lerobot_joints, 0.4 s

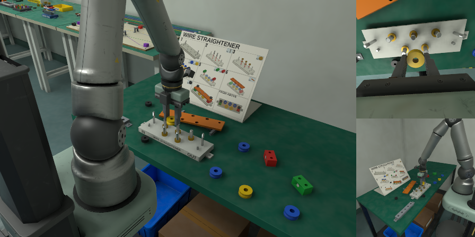R joints -29 17 -18 134 10 30 3, 382 80 100, 0 0 -100, 1 -100 0, 36. Torso joints 483. Base. Camera -244 -451 627, 66 53 -54, 63 -77 1
{"j1.pos": -29.4, "j2.pos": 16.8, "j3.pos": -17.9, "j4.pos": 134.5, "j5.pos": 10.0, "j6.pos": 30.0, "j7.pos": 2.7, "grip.pos": 33, "t1.pos": 483.4, "forward.pos": 0.0, "left.pos": 0.0, "turn_left.pos": 0.0}

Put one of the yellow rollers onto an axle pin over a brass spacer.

{"j1.pos": -32.2, "j2.pos": 19.8, "j3.pos": -15.6, "j4.pos": 134.2, "j5.pos": 11.8, "j6.pos": 27.2, "j7.pos": 6.0, "grip.pos": 24, "t1.pos": 483.4, "forward.pos": 0.0, "left.pos": 0.0, "turn_left.pos": 0.0}
